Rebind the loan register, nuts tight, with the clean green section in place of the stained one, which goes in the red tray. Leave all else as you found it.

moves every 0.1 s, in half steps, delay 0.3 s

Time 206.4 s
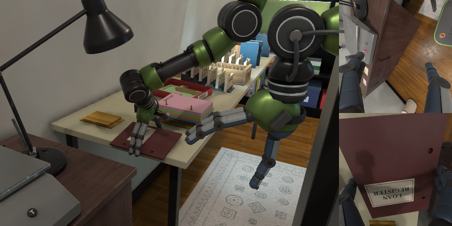C523 R484624475502600505457506410126t500413638i512586639m488586639e547523468 L526571364441581506581559494126t500575645i512426647m488426647e625501340

Rt500515507i500488505m500488505
hold
Ri500489505m500489505
Ri500488505
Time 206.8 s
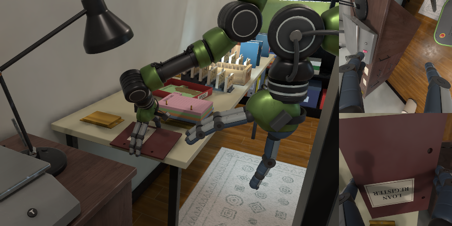C523 R484624475502600505457505410126t500415638i512584640m488584640e547523468 L526571364441581506581559494126t500575645i512426647m488426647e625501340

Rm500488505
hold
hold
R502494504
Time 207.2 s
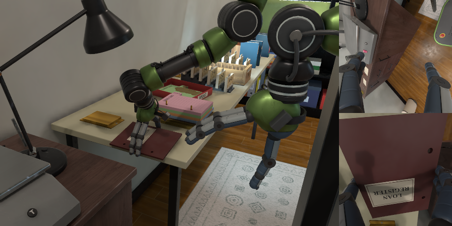C523 R484624475502600505457506410126t500416639i512584640m488585639e547523468 L526571364441581506581559494126t500575645i512426647m488426647e625501340

R502482504
R504462509
R506446516497498501500
R517434530493500503500
R527430543488500504500
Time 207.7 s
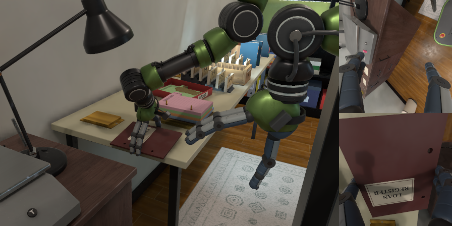C523 R484622475502600505457506410126t500416639i512584640m488584640e550524468 L526571364441581506581559494126t500575645i512426647m488426647e625501340

R539430562483500508500
R547434579479500510500
R557446593483500508500
R560462600490500505500
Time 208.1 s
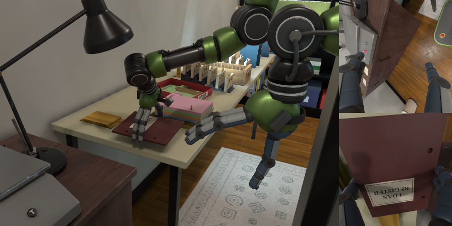C523 R486612479501600502457502410126t500416639i512584640m488584640e559526470 L526571364441581506581559494126t500575645i512426647m488426647e625501340

R563482602
R565496603t500511505
R566502606
R564504605
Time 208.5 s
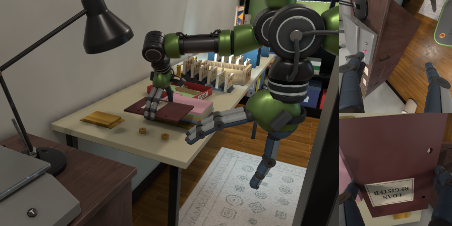C523 R495601493496599491457490410126t500416639i512584640m488584640e573527470 L526571364441581506581559494126t500575645i512426647m488426647e625501340

R562506601
R555508592
R544510580
R534514566
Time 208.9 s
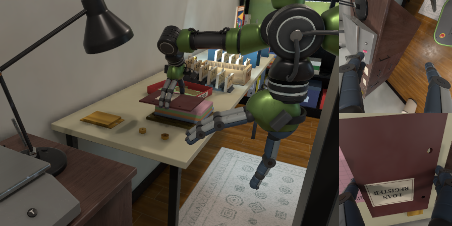C523 R508600513495599490457489410126t500416639i512584640m488584640e578527467 L526571364441581506581559494126t500575645i512426647m488426647e625501340

R523514550
R516514534
R509510520
hold
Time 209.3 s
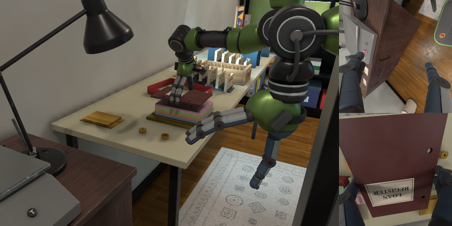C523 R516601526495599490457489410126t500416639i512584640m488584640e576527467 L526571364441581506581559494126t500575645i512426647m488426647e625501340

hold
hold
hold
R499504502
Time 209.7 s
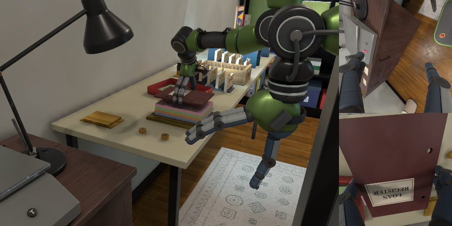C523 R518602530496599491457490410126t500416639i512584640m488584640e575527468 L526571364441581506581559494126t500575645i512426647m488426647e625501340

R499506502
R499510502
R500512504t500510505i500487506m500488506
R500516504
R501516503
R499516502
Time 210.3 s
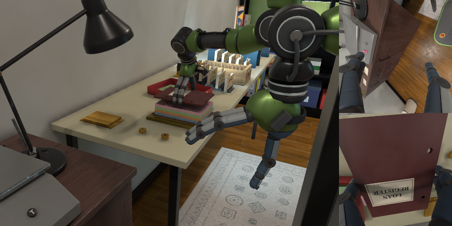C523 R518603530496599491457490410126t500416639i512584640m488584640e575527468 L526571364441581506581559494126t500575645i512426647m488426647e625501340

R499514502i500489505m500489504
R499512502
R501512503
R501514503
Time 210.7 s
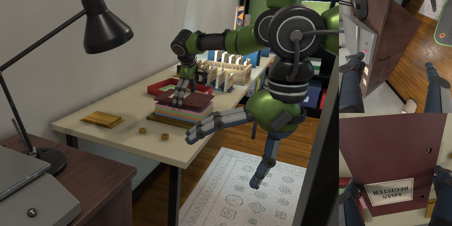C523 R518605530496599491457490410126t500415639i512583640m488583641e575527468 L526571364441581506581559494126t500575645i512426647m488426647e625501340

R501514503
R501514503
R501512503
R501512503
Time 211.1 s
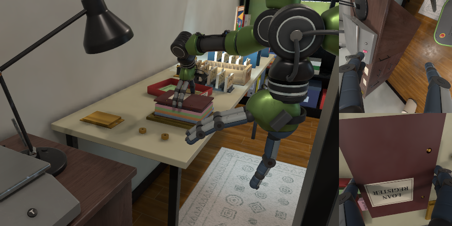C523 R518607530496599491457490410126t500415639i512583641m488583640e574527469 L526571364441581506581559494126t500575645i512426647m488426647e625501340

R501512503
R499510502
hold
hold
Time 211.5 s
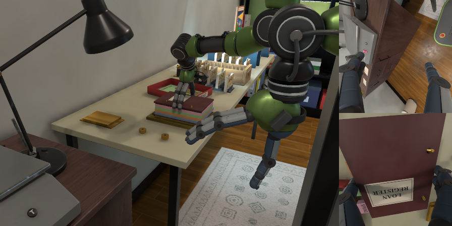C523 R518609530496600491457490410126t500415639i512583641m488583640e574527469 L526571364441581506581559494126t500575645i512426647m488426647e625501340

hold
R501506503t500506503i500495502m500495502
Rt500501500i500500501m500500501
Rt500498499i500502499m500501499
Rt500497498i500502498m500502498
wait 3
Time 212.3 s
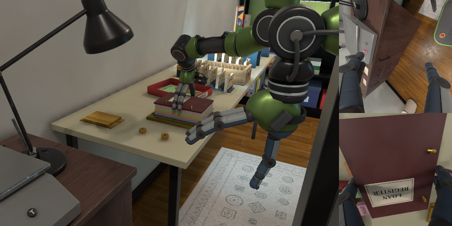C523 R518610530496599491457490410126t500413637i512586639m488585639e574527469 L526571364441581506581559494126t500575645i512426647m488426647e625501340

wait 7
R501494503
R501480503
R499452502i500502499m500501500
R496432495t500502502i500499502m500500501
R484430466501500498500t500509507i500491507m500492507
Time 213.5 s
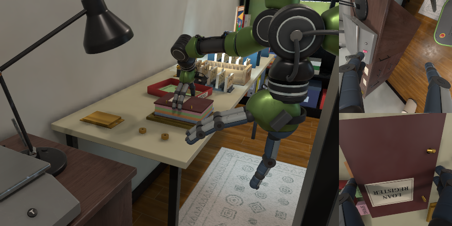C523 R518609530496600491457490410126t500411636i512586638m488586638e574527469 L526571364441581506581559494126t500575645i512426647m488426647e625501340

R472444432504500498500t500510507i500490507m500491507
R458470402507500497500t500512507i500487507m500489507
R453488387508500495500t500514504i500486504m500486504
R450506381508500495500t500513502i500488502m500486502
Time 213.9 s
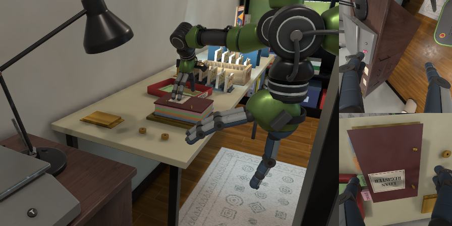C523 R516597526496600492457491410126t500415640i512584641m488584641e576527467 L526571364441581505581559494126t500575645i512426647m488426647e625501340

R450518381508500495500t500512501i500489501m500489501
R454538386t500512500i500488500m500487500
R457554392503500499500t500512500i500488500m500487500
R466566408t500512500i500488500m500488500
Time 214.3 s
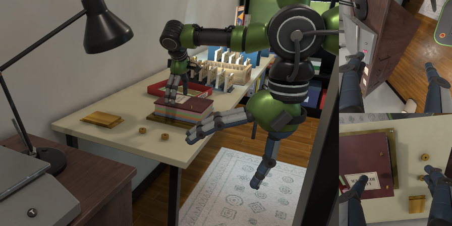C523 R508595506499600497457497410119t500431645i512568647m488568646e581526467 L526571364441581506581559494126t500575645i512426647m488426647e625501340

R472568425t500512500i500488500m500487500
R481556448t500512500i500488500m500487500
R488540466t500512500i500488500m500487500
R494522484t500512500i500488500m500488500
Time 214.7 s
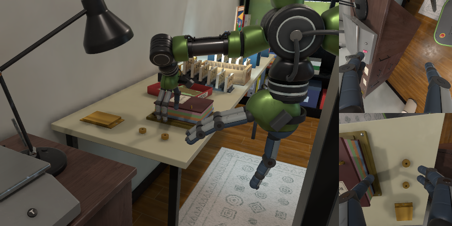C523 R501603488500600500457500410092t500445646i512554647m488554646e578527470 L526571364441581506581559494126t500575645i512426647m488426647e625501340

R498512496t500512500i500488500m500488500
Rt500512500i500488500m500488500
Rt500512500i500488500m500488500
Rt500503500i500498500m500498500
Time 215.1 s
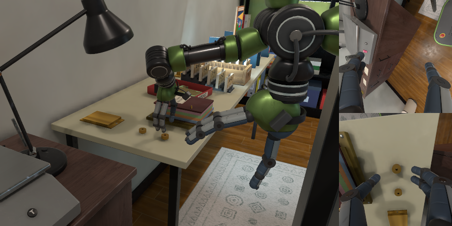C523 R499609482500600500457500410060t500461646i512539647m488538646e573527471 L526571364441581506581559494126t500575645i512426647m488426647e625501340

Rt500509498i500493499m500494499
Rt500502500i500499500m500499500
Rt500508498i500493499m500494499
Rt500500501i500498501m500498501
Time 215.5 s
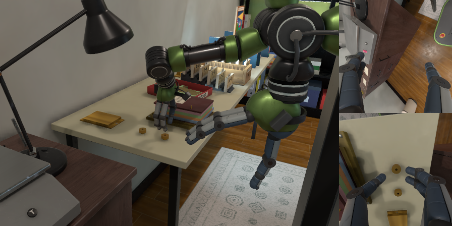C523 R499609482499600499457499410042t500470645i512530647m488529646e573527471 L526571364441581506581559494126t500575645i512426647m488426647e625501340

Rt500505499i500496499m500496499
Rt500497501i500500501m500500501
hold
hold
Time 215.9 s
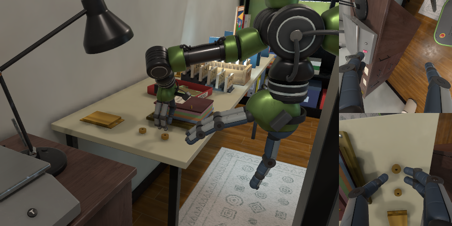C523 R499609482499600499457499410032t500476645i512525646m488524646e573527471 L526571364441581506581559494126t500575645i512426647m488426647e625501340

R501510503
R501518503
R499532502
R498540503
R499542502
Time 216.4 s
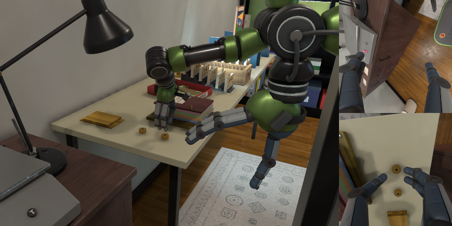C523 R499611482500600499457499410036t500473645i512526647m488526647e573527471 L526571364441581506581559494126t500575645i512426647m488426647e625501340

R501538503
R501532503i500500499
R501526503
hold
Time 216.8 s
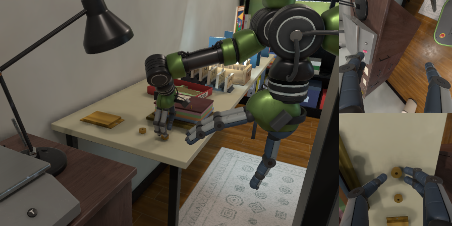C523 R499617482500600499457499410036t500473645i512526647m488526647e570527471 L526571364441581506581559494126t500575645i512426647m488426647e625501340

hold
hold
Rt500504500i500496500m500495500
Rt500510500i500490500m500494500
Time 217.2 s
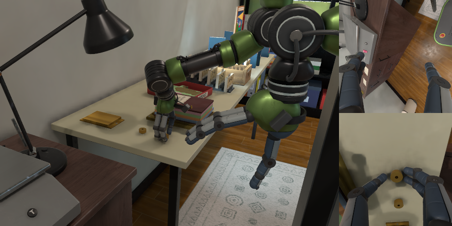C523 R499620482499600499457499410036t500473645i512526646m488526647e569527471 L526571364441581506581559494126t500575645i512426647m488426647e625501340

Rt500505500
Rt500505500i500496500m500494500
Rm500498500
Rt500505498i500498499m500496498
Rt500506498i500497499m500496498
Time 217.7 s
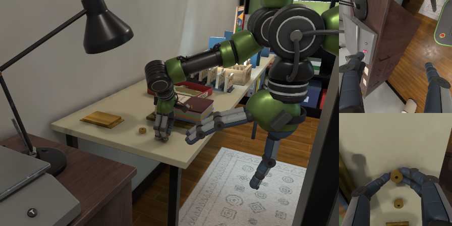C523 R499620482499600499457499410022t500480646i512518646m488520647e569527471 L526571364441581506581559494126t500575645i512426647m488426647e625501340

hold
Ri500497499m500496499
Rt500505499i500496499m500495499
Rt500506498i500495498m500494498
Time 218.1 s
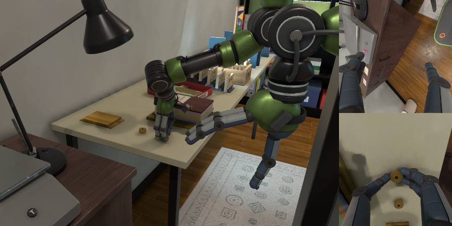C523 R499620482500600499457499410020t500482645i512518646m488518646e569527471 L526571364441581506581559494126t500575645i512426647m488426647e625501340

Rt500507498i500494498m500493498
hold
Ri500495499
hold
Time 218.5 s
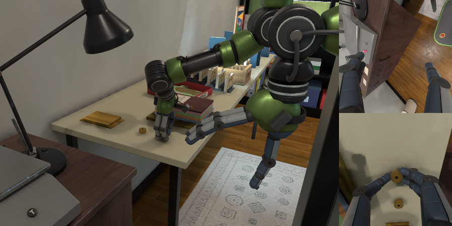C523 R499620482500600499457499410018t500482645i512517646m488518646e569527471 L526571364441581506581559494126t500575645i512426647m488426647e625501340

hold
hold
hold
hold
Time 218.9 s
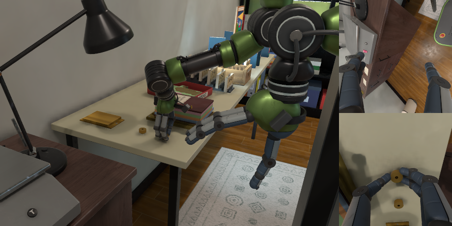C523 R499620482500600499457499410018t500482645i512517646m488518646e569527471 L526571364441581506581559494126t500575645i512426647m488426647e625501340

R501490503
R500476504
R505450508
R510428514
R523410527t500508497i500494498m500493498
R537402542t500509497i500493498m500492498
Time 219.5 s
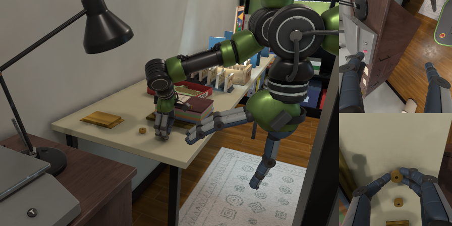C523 R499618482500600499457499410018t500482645i512517646m488518646e570527471 L526571364441581506581559494126t500575645i512426647m488426647e625501340

R550412560500498500500t500510496i500492497m500491497
R554430568501492498500
R545458557501480498500i500492497m500490497
R529478540501466498500
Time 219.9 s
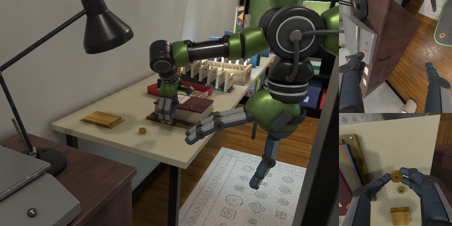C523 R503601486499600499457499410018t500483645i512517646m488518646e582526470 L526571364441581506581559494126t500575645i512426647m488426647e625501340

R520492529500458500500
R514496526500456500500
R516498527500456500500
R516498527500454500500
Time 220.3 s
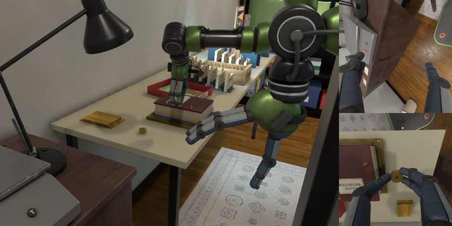C523 R511593495500600499470499405017t500483644i512516646m488518646e590525467 L526571364441581506581559494126t500575645i512426647m488426647e625501340

R518500528500454500500
R518500528500454500500
R518502528500456500500
R520502529502456501500
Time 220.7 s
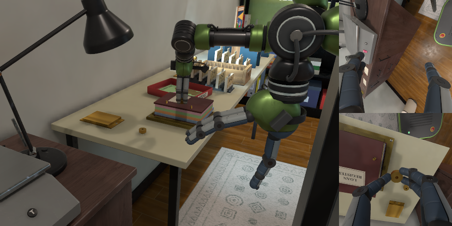C523 R513592499500600499493499400017t500483644i512516646m488518646e594524465 L526571364441581506581559494126t500575645i512426647m488426647e625501340

R518504528502458501500
R512504522500472500500
R504502512500486500500
hold
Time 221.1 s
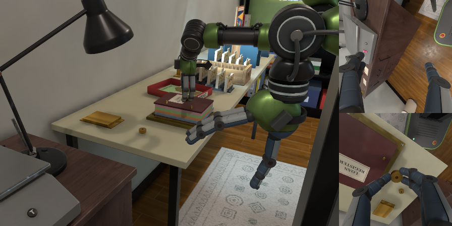C523 R516592503500600499521499402017t500483644i512516646m488518646e599522460 L526571364441581506581559494126t500575645i512426647m488426647e625501340

hold
hold
R505504510500502500500
R511506516500506500500
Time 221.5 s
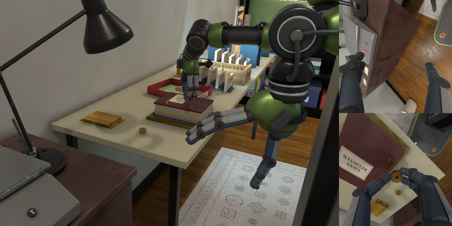C523 R518592505500600500533500406017t500483644i512516646m488518646e600522457 L526571364441581506581559494126t500575645i512426647m488426647e625501340

R519506526498512499500
R522508533498516499500
R520506532498516499500
R516506527500512500500
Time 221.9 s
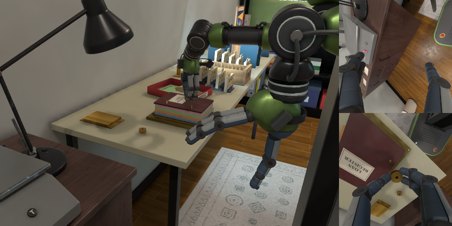C523 R519592507500600500531500405017t500483644i512516646m488518646e600521457 L526571364441581506581559494126t500575645i512426647m488426647e625501340

hold
Rt500506499i500494498m500493498
hold
hold
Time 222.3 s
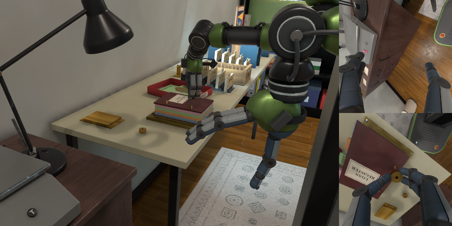C523 R522592511500600500522500402017t500483644i512516646m488518646e598522454 L526571364441581506581559494126t500575645i512426647m488426647e625501340

R501506506t500507498
R501512506
R501516506
R502518504
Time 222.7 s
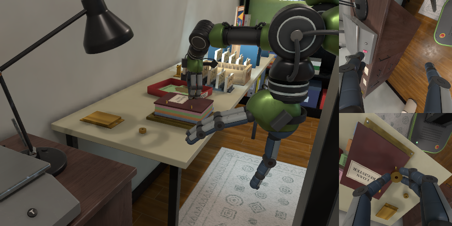C523 R522592511500600500522500402018t500482645i512516646m488518646e598522454 L526571364441581506581559494126t500575645i512426647m488426647e625501340

R502516504
R500516504
R500516504
R500518504
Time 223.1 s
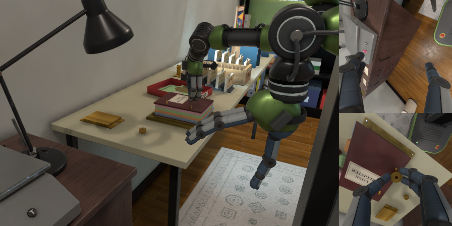C523 R523595512500600500522500402018t500482645i512516646m488518646e598522454 L526571364441581506581559494126t500575645i512426647m488426647e625501340

R501518503
R501518503
R501518503
R500518504
